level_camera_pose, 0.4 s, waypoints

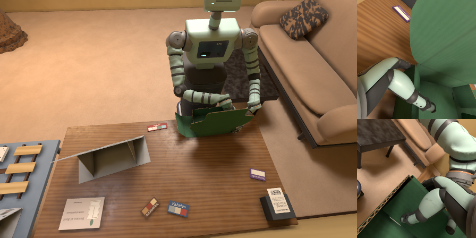R 368 965 665, -11 99 -2, 98 11 14, 51, tips 13 2 104, 18 73 106, 4 57 105. L 370 942 566, -96 24 -12, -23 -54 81, 81, tips 12 10 103, 18 -89 104, 3 -90 105. Base. Camera 1769, 1 84 54, 100 -2 0
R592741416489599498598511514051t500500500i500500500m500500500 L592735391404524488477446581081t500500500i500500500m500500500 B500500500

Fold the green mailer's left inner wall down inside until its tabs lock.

R593742416492600499599508514027t500510500i500493500m500497499 L595735391401511506498442581081t500501500i500501500
